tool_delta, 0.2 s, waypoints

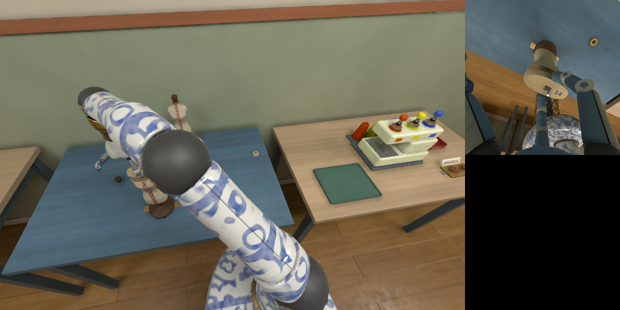R -322 522 395, 0 100 -2, 99 0 15, 95, tips 0 -111 127, 24 12 148, -26 13 149. Base. Camera 803, 0 76 66, 100 0 0

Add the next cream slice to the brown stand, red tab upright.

R500501529500500500485t500500500i493499498m507499498 B499499500
